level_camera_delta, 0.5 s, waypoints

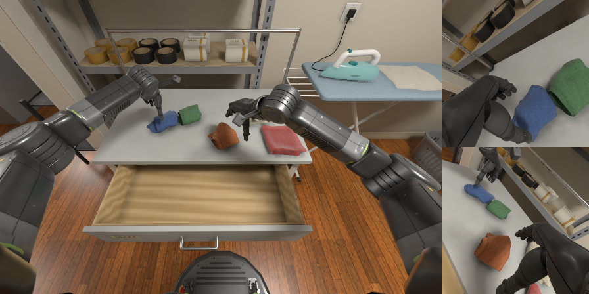R 58 427 448, -9 98 15, -49 -18 85, 96, tips 16 -12 123, 21 104 125, 4 106 125, -13 107 121, -28 104 103. L -260 472 592, -1 100 2, 35 2 -94, 82, tips 15 2 125, 21 -96 126, 4 -95 126, -13 -95 122, -28 -95 107. Base. Head 0 49. Camera 1386, 0 77 63, 100 0 0

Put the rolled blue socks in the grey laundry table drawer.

R500500500t500500500i500502500m500500500r500500500l500501500 L508527517498490499514t501516496i500485495m500485498r500483497l499486492 B500500500
